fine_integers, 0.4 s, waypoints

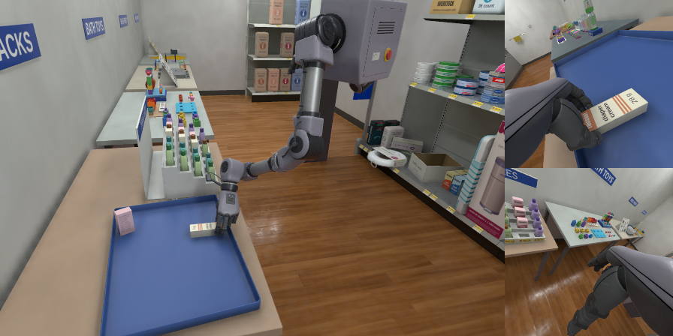R 432 -248 468, 0 0 -100, 100 0 0, 96, tips 15 -12 123, 26 105 124, 5 106 125, -16 106 122, -40 102 103. L 169 523 28, 15 22 -97, 83 -56 0, 39, tips 15 -17 124, 23 -71 126, 5 -71 126, -11 -40 66, -27 -37 60. Base. Camera -573 1117 742, 62 -64 -44, -71 -71 3
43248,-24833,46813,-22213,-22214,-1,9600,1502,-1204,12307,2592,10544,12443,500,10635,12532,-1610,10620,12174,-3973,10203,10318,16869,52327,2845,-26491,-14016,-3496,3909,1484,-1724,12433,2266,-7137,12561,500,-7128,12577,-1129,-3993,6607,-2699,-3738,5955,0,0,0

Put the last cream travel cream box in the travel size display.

43259,-24819,46806,-22211,-22212,-1,9600,1499,-1201,12307,2592,10539,12445,500,10631,12533,-1610,10615,12175,-3972,10200,10320,16322,51405,6544,-26491,-14014,-3497,2158,1584,-3053,12216,2267,-6646,12462,500,-6628,12362,-1132,-3997,6163,-2700,-3739,5616,-2,-1,-1
